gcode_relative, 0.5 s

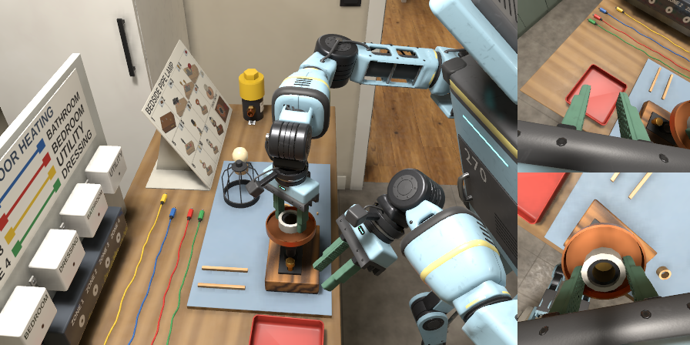R 526 -21 182, 0 0 -100, 60 -80 0, 50. L 506 177 240, 70 7 -71, 9 -100 0, 35. Base. Camera 680 700 927, -10 -76 -64, -99 16 -4

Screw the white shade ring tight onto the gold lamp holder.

T1 G91 G1 X-0.7 Y-0.6 Z-2.5 A0.2 B-0.4 C-13.0 S39.6
